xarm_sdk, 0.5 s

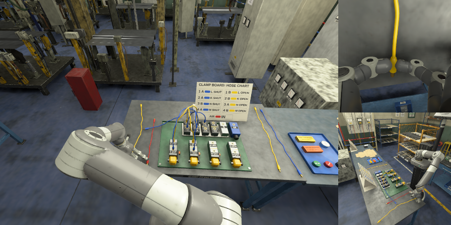R 520 290 9, -7 -6 -100, -44 -89 9, 4, tips 0 -17 157, 30 115 166, 0 11 159, -30 104 172. Base. Head -13 45. Camera 18 139 904, 69 -16 -71, -22 -97 0
arm.set_servo_cartesian([520.4, 290.0, 9.2, 175.0, 2.2, -26.5])
arm.set_gripper_position(24)
arm.move_thumb(0.0, -16.8, 156.9)
arm.move_index(30.3, 114.5, 165.5)
arm.move_middle(0.0, 10.8, 159.3)
arm.move_ring(-30.3, 103.8, 172.2)
base.move(0.0, 0.0, 0.0)
head.move(-12.9, 45.2)

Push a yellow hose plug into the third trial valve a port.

arm.set_servo_cartesian([512.5, 298.4, 70.1, 176.8, 2.7, -25.4])
arm.set_gripper_position(0)
arm.move_thumb(0.0, 0.2, 145.9)
arm.move_index(30.3, 108.0, 170.1)
arm.move_middle(0.0, -17.0, 139.0)
arm.move_ring(-30.3, 97.0, 175.5)
base.move(0.1, 0.0, 0.0)
